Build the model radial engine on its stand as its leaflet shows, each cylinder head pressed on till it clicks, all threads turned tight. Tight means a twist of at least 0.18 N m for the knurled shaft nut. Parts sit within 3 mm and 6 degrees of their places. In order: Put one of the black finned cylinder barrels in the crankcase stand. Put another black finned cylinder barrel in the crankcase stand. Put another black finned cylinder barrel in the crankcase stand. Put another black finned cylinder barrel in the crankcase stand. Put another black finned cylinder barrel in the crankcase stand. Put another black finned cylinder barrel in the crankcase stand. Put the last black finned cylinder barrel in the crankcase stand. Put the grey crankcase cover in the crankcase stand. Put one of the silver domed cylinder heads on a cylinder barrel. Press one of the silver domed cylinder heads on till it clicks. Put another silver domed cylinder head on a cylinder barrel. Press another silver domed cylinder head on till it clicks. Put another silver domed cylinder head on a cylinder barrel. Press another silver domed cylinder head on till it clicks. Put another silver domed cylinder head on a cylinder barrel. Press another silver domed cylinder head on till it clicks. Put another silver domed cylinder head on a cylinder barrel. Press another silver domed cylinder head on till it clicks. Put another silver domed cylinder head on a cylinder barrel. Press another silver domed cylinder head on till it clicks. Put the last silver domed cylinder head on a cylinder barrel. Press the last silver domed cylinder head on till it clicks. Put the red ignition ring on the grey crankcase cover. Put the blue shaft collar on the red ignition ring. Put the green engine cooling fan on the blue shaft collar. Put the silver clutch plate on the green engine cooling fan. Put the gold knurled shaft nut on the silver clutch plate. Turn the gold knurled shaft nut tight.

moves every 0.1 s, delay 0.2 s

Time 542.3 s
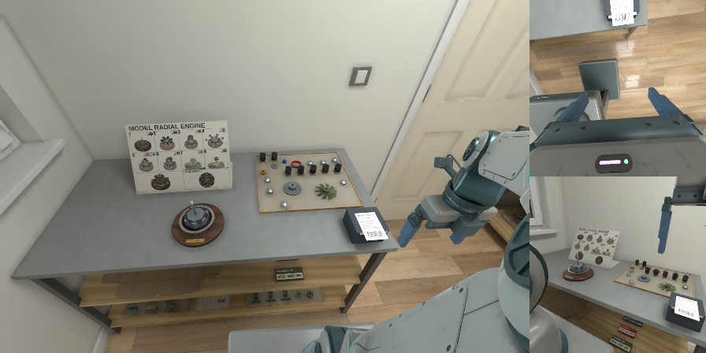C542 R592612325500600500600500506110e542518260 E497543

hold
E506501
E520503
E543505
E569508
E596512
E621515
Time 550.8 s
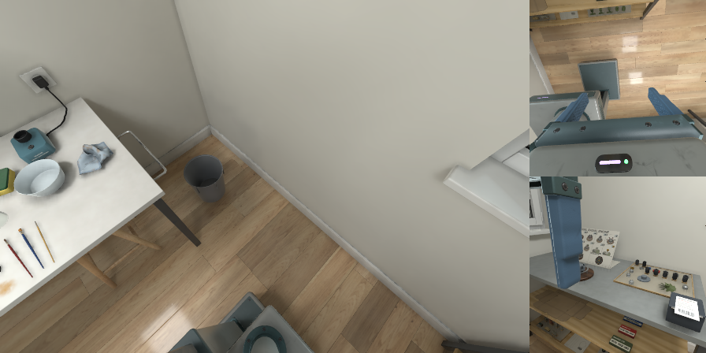C559 R496607109500600500429500429110e488514193 E635560

R499500501 B552500502
B543500503
B532500502
B520500502
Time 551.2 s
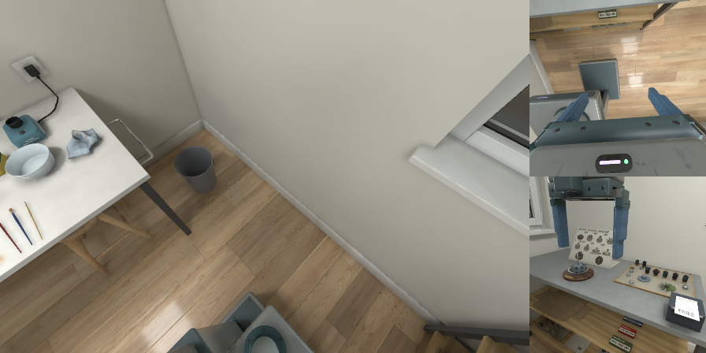C559 R496607109500600500429500429110e489514193 E635560

B508500501
hold
hold
hold
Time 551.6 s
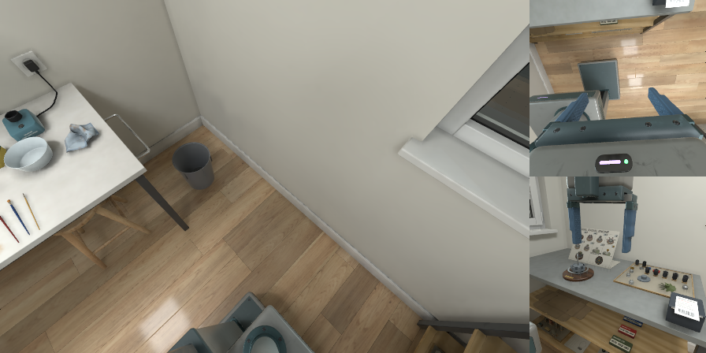C559 R496607109500600500429500429110e490514191 E635560

hold
hold
hold
hold
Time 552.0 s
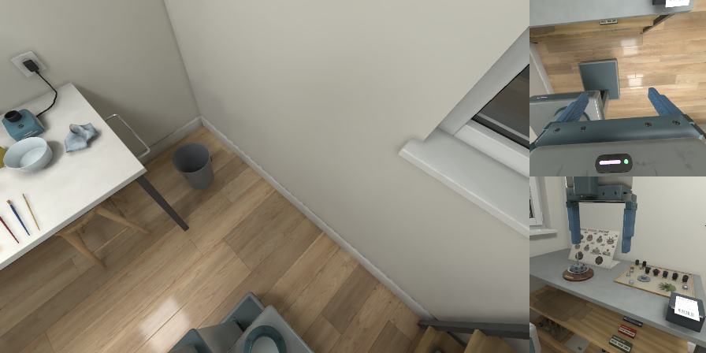C559 R496607109500600500429500429110e491514191 E635560

hold
E499500
E488499
E470498
E444496
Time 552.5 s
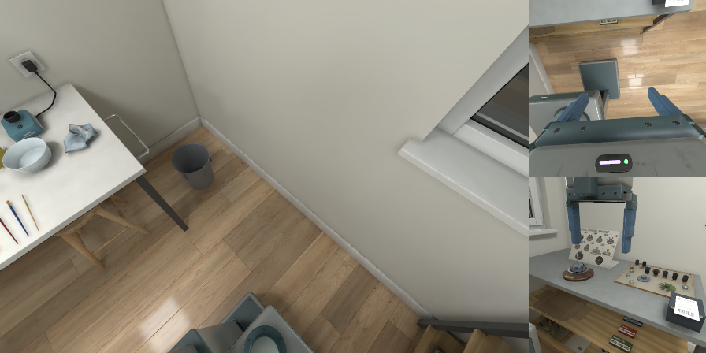C559 R497607109500600500429500429110e491514191 E635560

E418493
E392491
E369489
E349487
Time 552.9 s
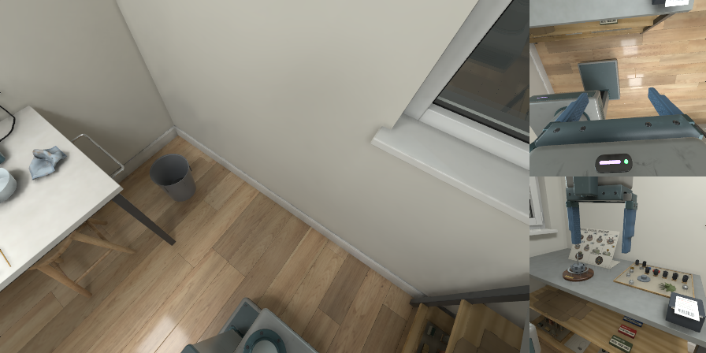C559 R520607110500600500443500418110e499514189 E625559

E334486
E323485
E316484
E314484
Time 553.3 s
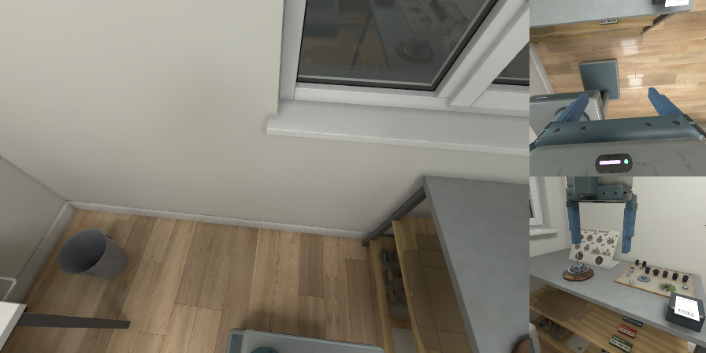C556 R587608140500600500498500400110e526515195 E591556

E317484
E326485
E338486
E355488
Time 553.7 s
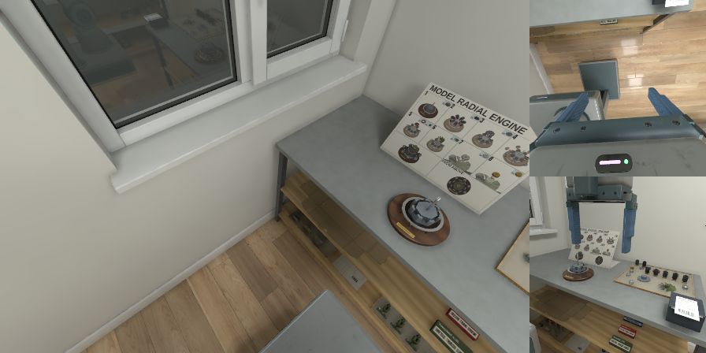C552 R630609225500600500568500427110e549516222 E547552

E376489
E400491
E427494
E455496
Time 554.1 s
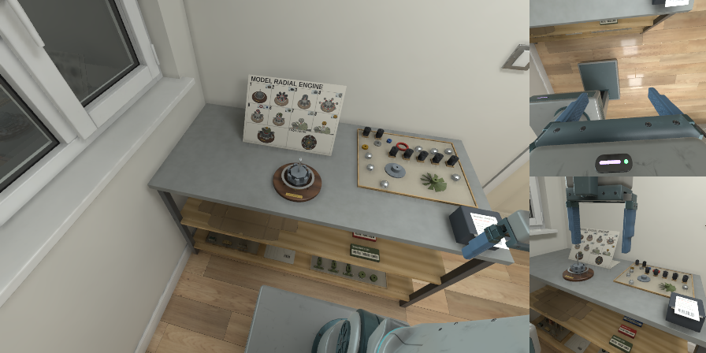C549 R611610303500600500598500482110e547517252 E510549

hold
hold
hold
hold
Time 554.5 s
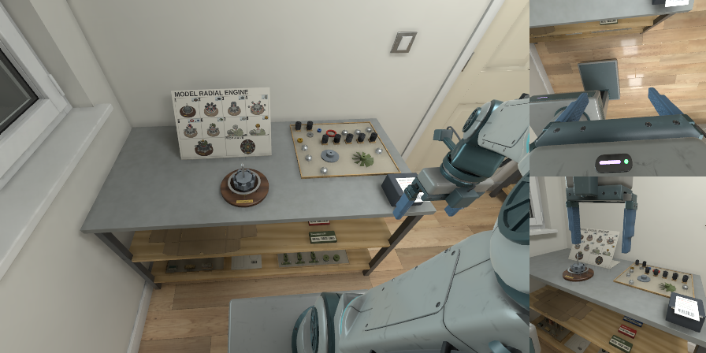C547 R590610328500600500600500508110e541517262 E496548

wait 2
R500503508501500500500
R499507519503501500492
R499513537506501501500
R499517550508501501494
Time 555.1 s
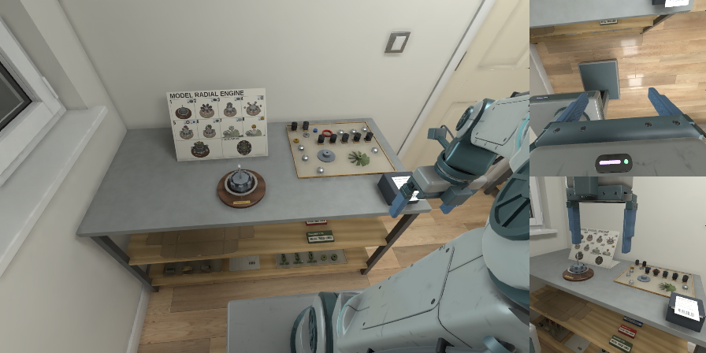C547 R589611330500600501600500509110e541517264 E495548

R499520559510502501500
R498521563511502501493
R498521564511502501500
R498521565511502500494
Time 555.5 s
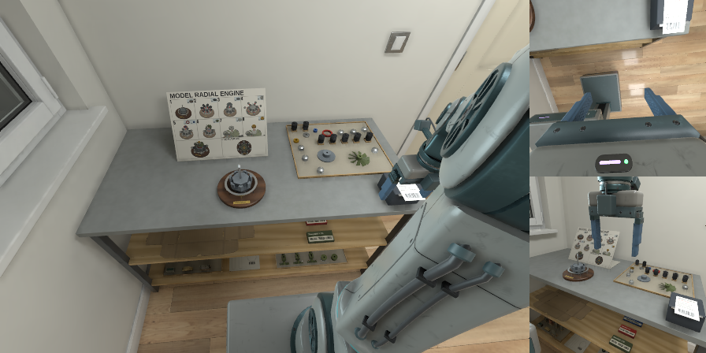C547 R589617348499599510600500506096e542517279 E495548

R499521565512502500500
R498521564512502500493
R499521564512502500500
R499520565512502500494
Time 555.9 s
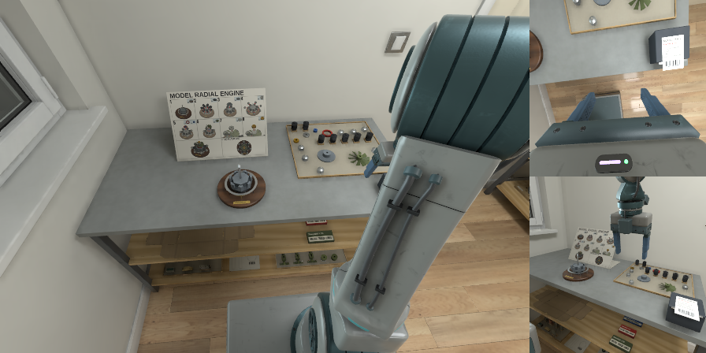C547 R589626374499597525600500504083e543521300 E495548

R499520565512502501500
R498520564511502500493
R499520564511502500500
R498520565512502500494
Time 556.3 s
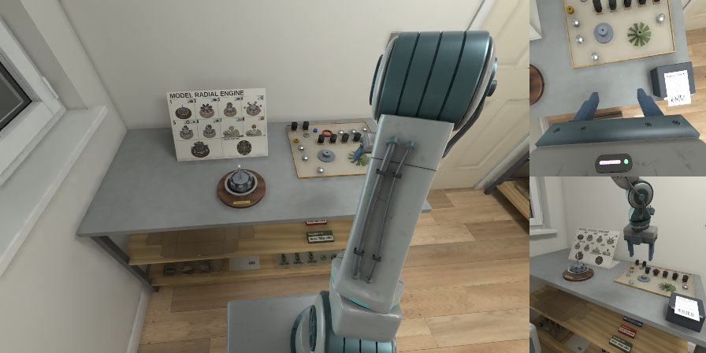C547 R588635400500592539600500501070e546529318 E495548

R500520564512502500500
R500519564512502500493
R499519565512502500500
R499519564512502499494
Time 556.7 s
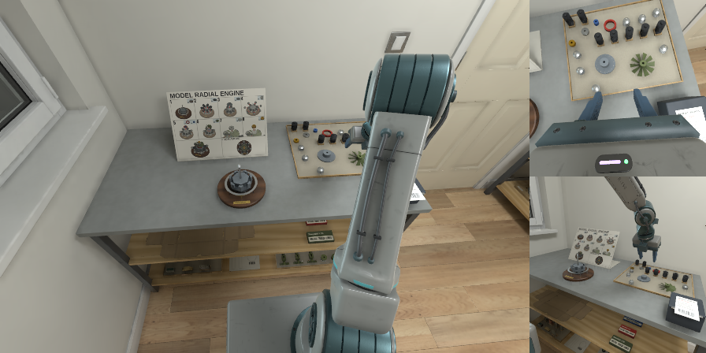C547 R588644426501585552600500498057e552541333 E495548

R499519562511502499500
R499516557510502499500e506542529
R499512544508502500500e503534521
R499507529506501500500e503524513
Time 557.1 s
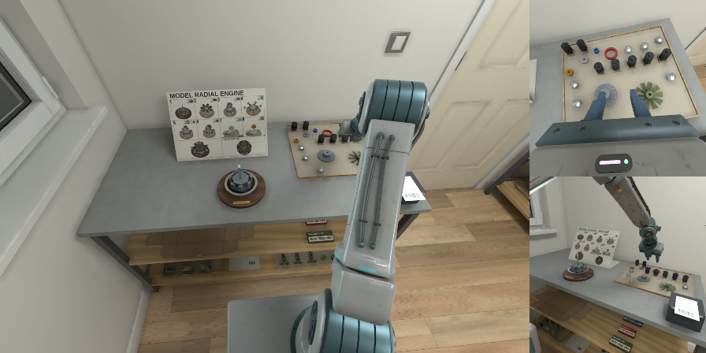C547 R588653452503577564600500495044e557557346 E495548

R500502514
R501500505502500500497
R500499501501500500497
hold
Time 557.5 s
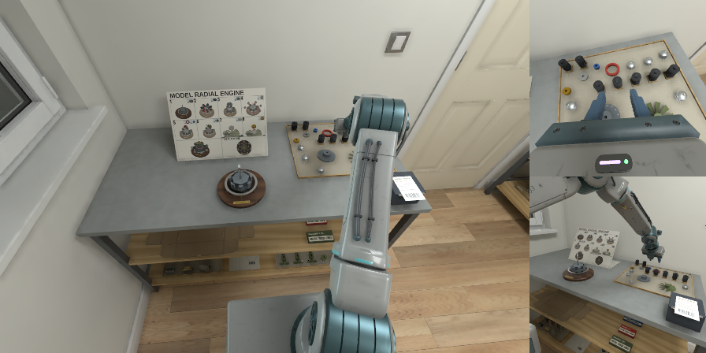C547 R588656465504571570600500493042e558568353 E495548

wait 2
R500500500
R500501501
R500506505
R500513510
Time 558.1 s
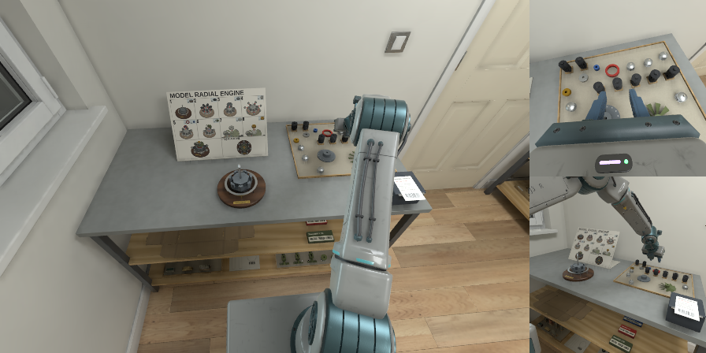C547 R588656465504571571600500493041e558567353 E495548

R500522517
R501528522
R501531525
R502531524
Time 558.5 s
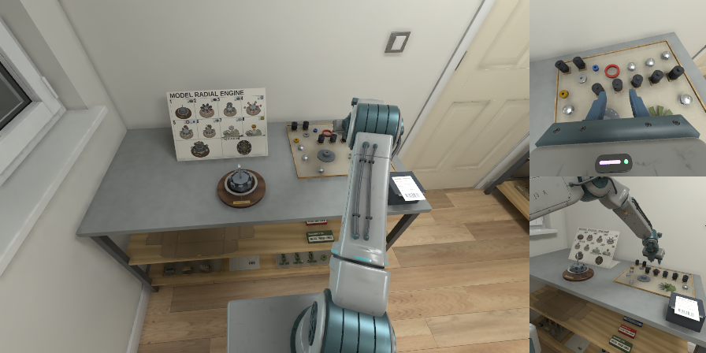C547 R588661469504571571600500493041e558574356 E495548

R502528520
R501525517
R501522515500501499500
R501520512
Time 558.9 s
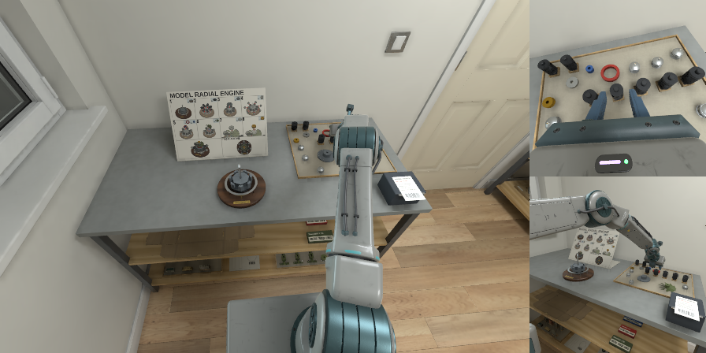C547 R588674478504571570600500494041e556593363 E495548

R501514508
R501507505
R500502502
hold
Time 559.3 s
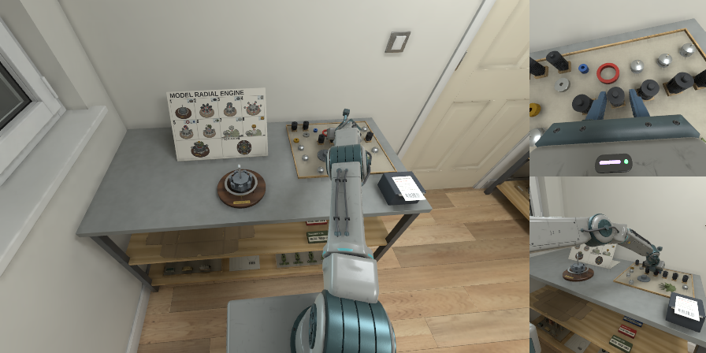C547 R588682483505571570600500493041e556608365 E495548

hold
R500500500500500500460
hold
hold
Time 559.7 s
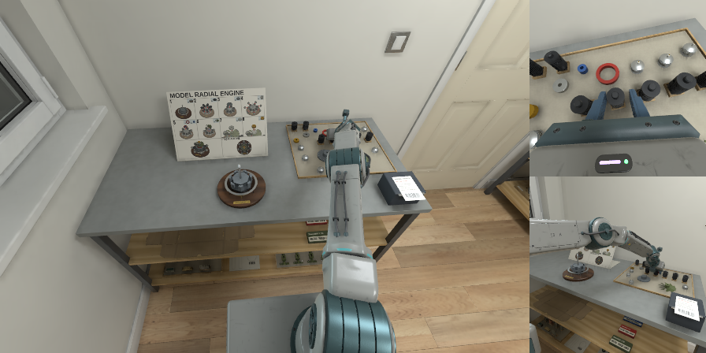C547 R588683484505571570600500493041e556610365 E495548

hold
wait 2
R501498500500500500500
R501494499
R501484499500501500500
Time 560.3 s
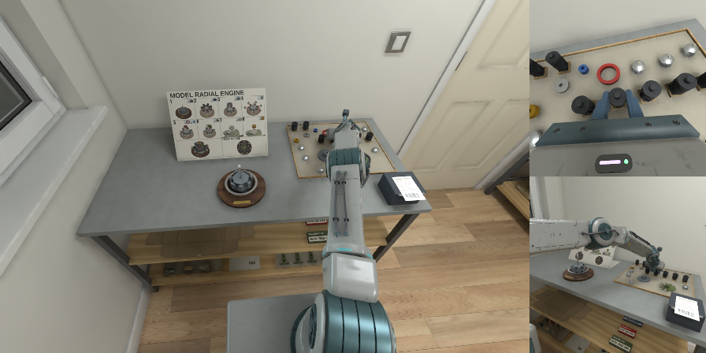C547 R588683484505571570600500493028e556610365 E495548

R500474497499502500500
R494470492495507500500
R487472486491513501500
R481477479488520502500
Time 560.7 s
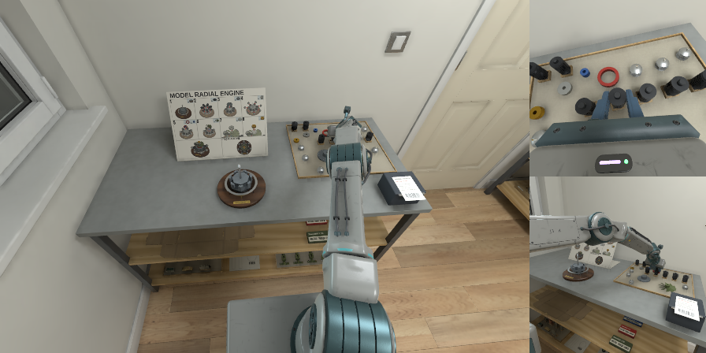C547 R589677483506571570600500492028e555604365 E495548

R476482473486524504500
R472488469485527506500
R469492466484528507500
R466496463485528508500
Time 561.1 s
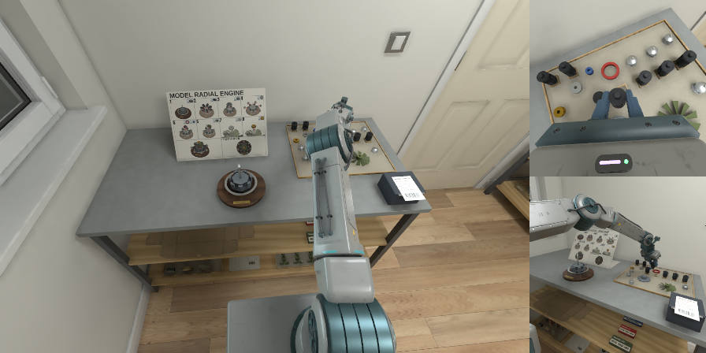C547 R581668476518581556595501468028e539593365 E495548

R462499462485528509500e468499496
R461501461486528511500e473498495
R459502461487528513500e478496495
R458502461489528515500
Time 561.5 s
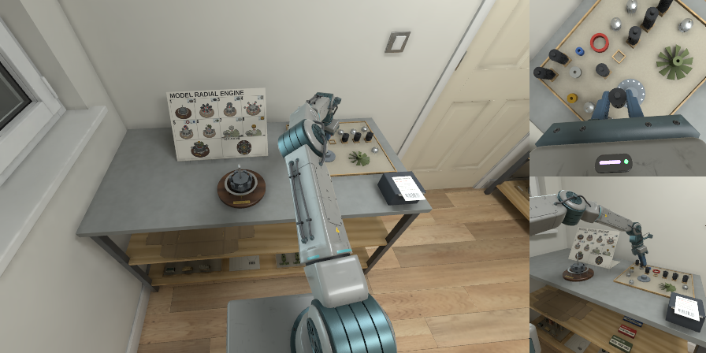C547 R568665461524592529576501435028e523590363 E495548

R457502461490528515500
R456501462492528516500
R455501463493528517500
R455500464495528518500
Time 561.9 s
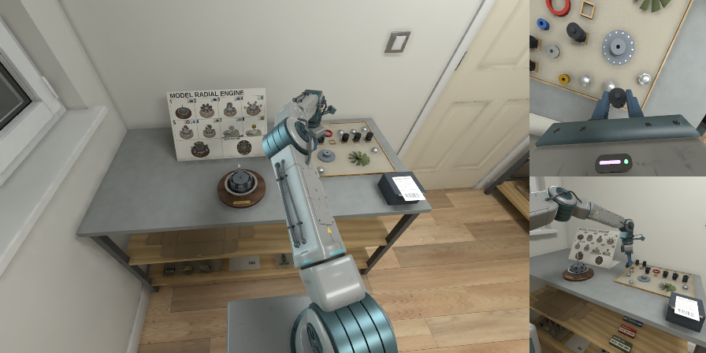C547 R551666446513599507545501410028e514586360 E495548

R455500465497527518500e481474484
R455500466499527518500
R455500467500527517500
R456499468501528517500
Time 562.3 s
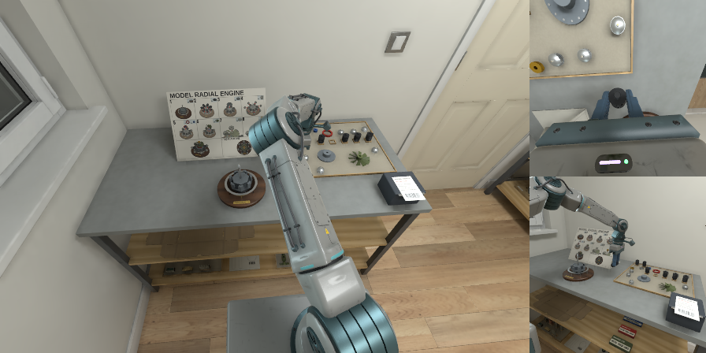C547 R531666430487599501502501400028e505573352 E495548

R457498469503527517500
R457498470506527517500e489466471
R459498471507526516500
R462499473508524514500
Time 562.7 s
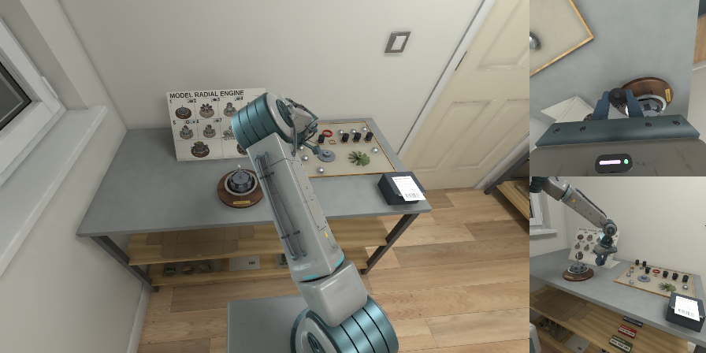C547 R513665417466593514463500407028e500558341 E495548

R466499476508523512500
R469501478508522510500e488484476
R472503480508520509500e481492479
R475506482508518508500e476500482
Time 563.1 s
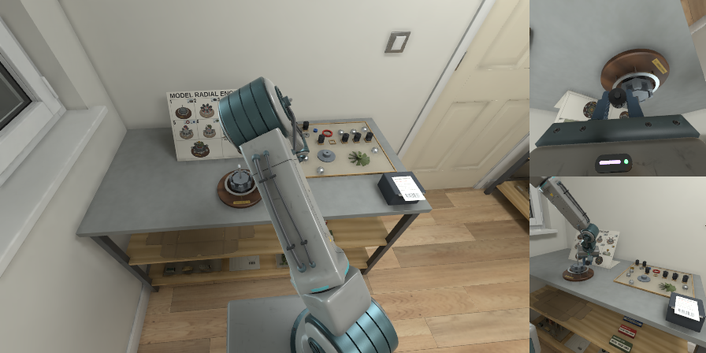C547 R500665408458584535436500423028e498550333 E495548

R479507485508516507500e473505484
R485507489506513505500e474509487
R490505493505509503500e479508490
R496503497503505501500
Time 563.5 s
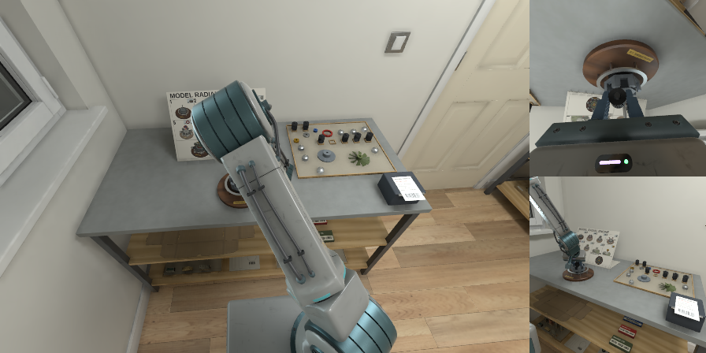C547 R489667400461574555418500443028e489549325 E495548

R499501499
hold
hold
hold
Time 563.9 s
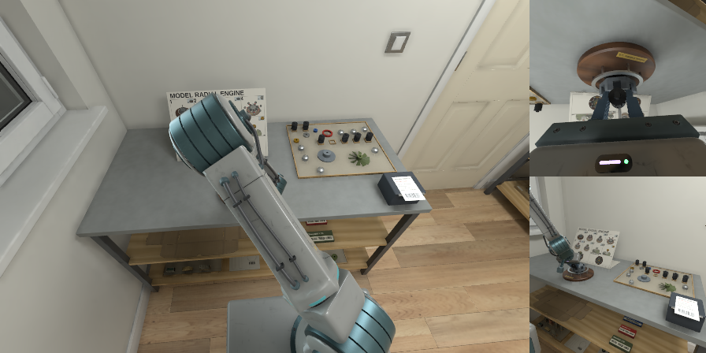C547 R487669398465571561413500450028e483551322 E495548

R500501500
R500503500
R501505500499500500500
R501506500
R501506500499500499500
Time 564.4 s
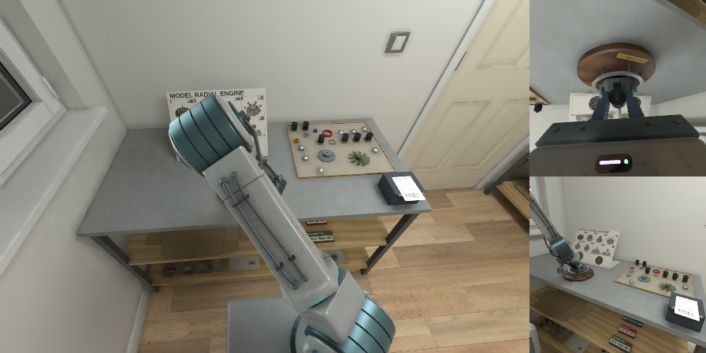C547 R487670398465571561413500450028e483552323 E495548

R500506500
R500505499
R501506499
R501506500
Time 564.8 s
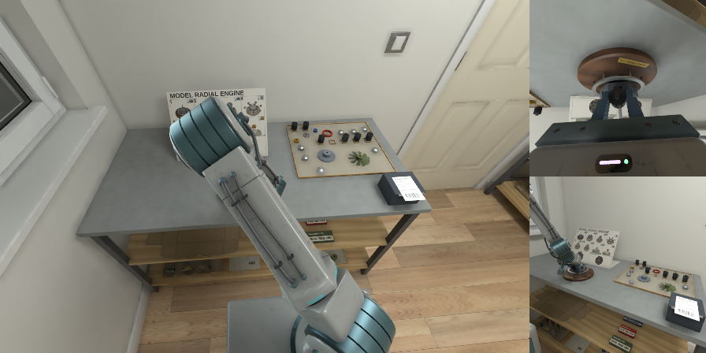C547 R487672398466572560413501450028e482554324 E495548

R500506501
R500505500
R500506500
R500506500
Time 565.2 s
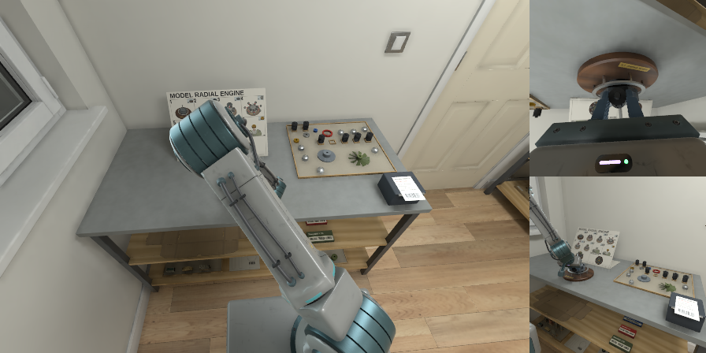C547 R487675398465572560414500450028e481556325 E495548

R501506500
R501505500
R501504500
hold
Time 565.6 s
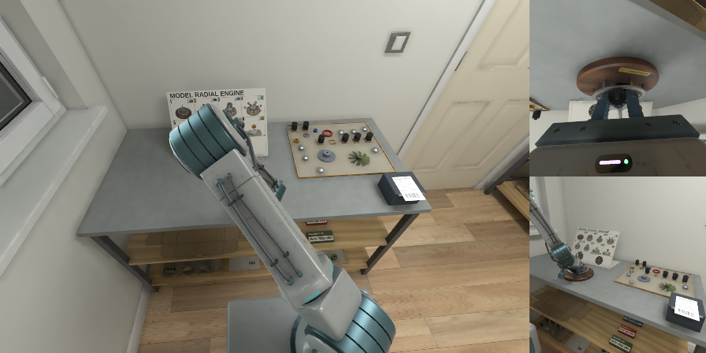C547 R487677398465572560414500450028e480558326 E495548

hold
hold
R500500500500500500510
R500500500500500500509
hold
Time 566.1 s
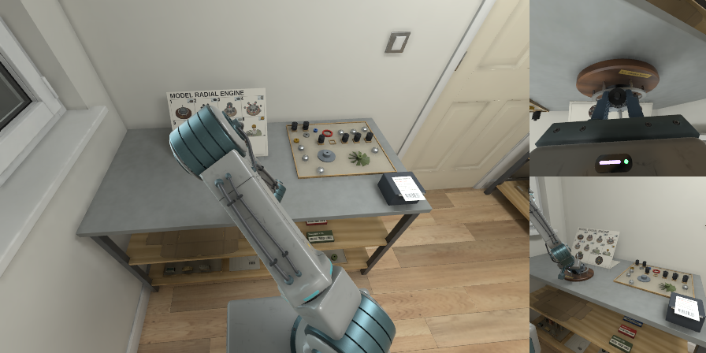C547 R488678398465572560414500450028e480559327 E495548

hold
R500498500
R501495499
R503488497499499500500
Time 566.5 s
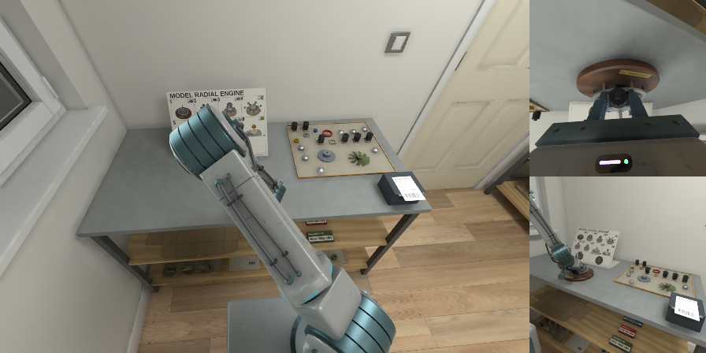C547 R487678398465572560414500450037e480559327 E495548

R507479496498497499500
R512473498496494497503
R518474501493489495500
R522478504492486494500
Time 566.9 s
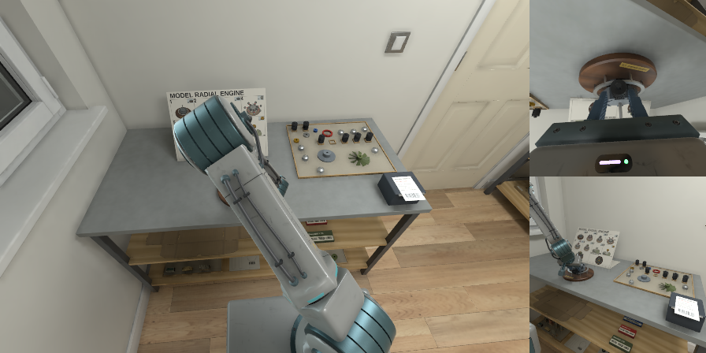C547 R489672397464573558415500447037e483554325 E495548

R526482506491484493500e533483505
R527485506491483492500
R529488507491482490500
R534493508491481489500
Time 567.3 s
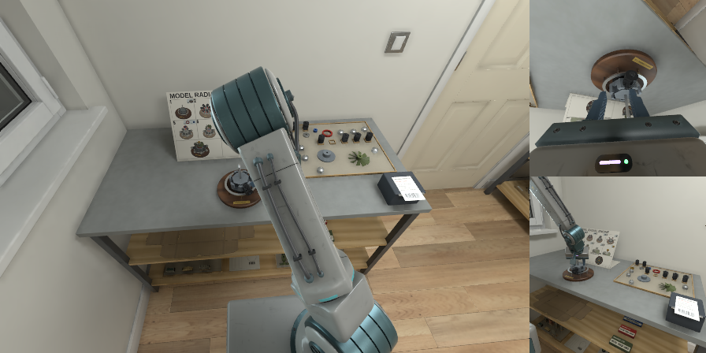C547 R500662399461583539429500429040e500543326 E495548

R540497510491479487500
R546500512491477485500e501520522
R550501514492475483500e499524524
R552502515493475482500e500525524
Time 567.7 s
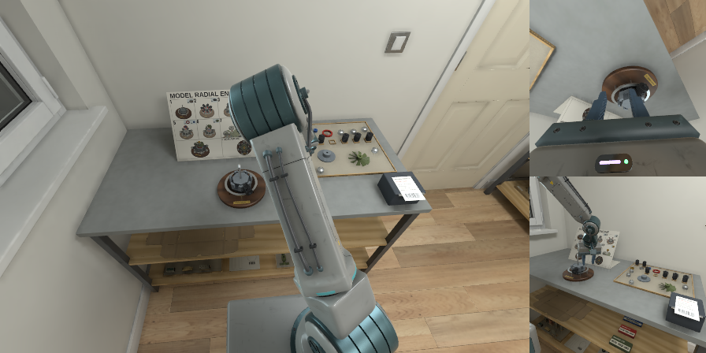C547 R515660403469593518453501412040e503547333 E495548

R552502516495475482500e503523523
R551501516496475482500e503521520
R549500517498476482500e503519516
R542500515500480485500e503515512
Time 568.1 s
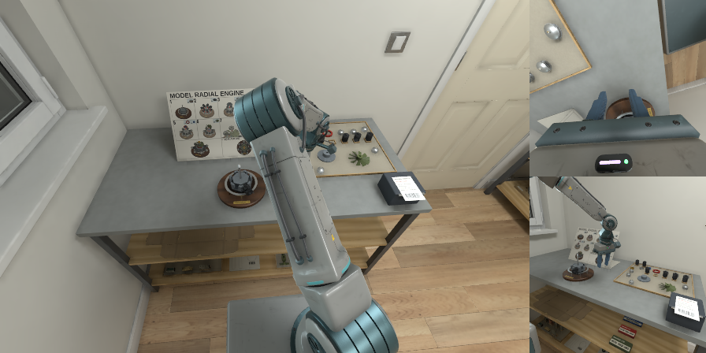C547 R536661409490599501488500401040e504556342 E495548

R530500511501486489500
R518500506501491493500
R507500503
R502500501
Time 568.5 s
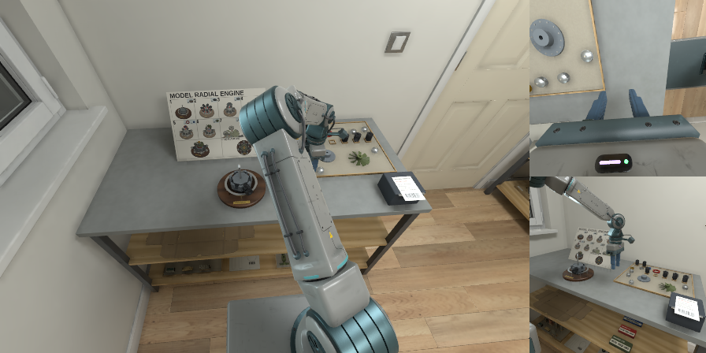C547 R550661414506600501510500401040e505561346 E495548

hold
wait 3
R499500500
hold
hold
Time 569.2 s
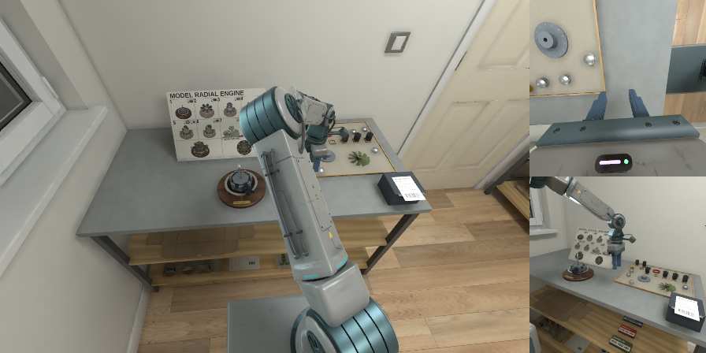C547 R550661414507600501511500401040e505561346 E495548

hold
B503500500
B513500500
B529500501
B544500501
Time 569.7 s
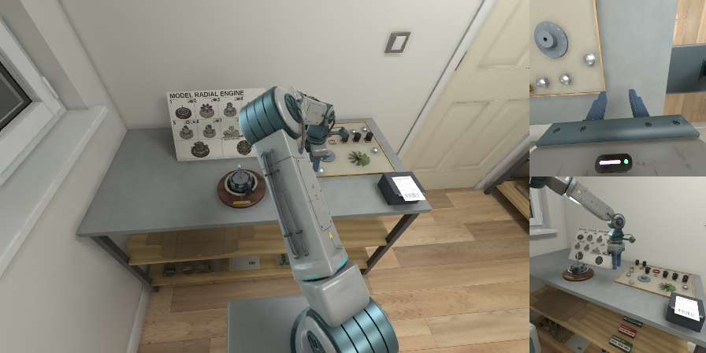C547 R550660414507600501511500401040e505561347 E495548

B555500501
B560500500
B559500500
B551500500
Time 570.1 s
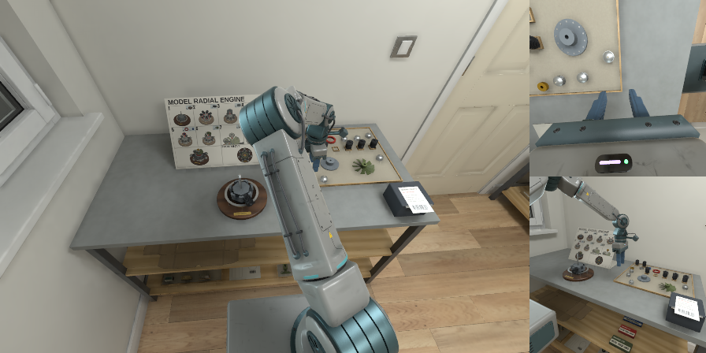C547 R550661414507600501511500401040e505561349 E495548

B539500501
B524500501
hold
hold
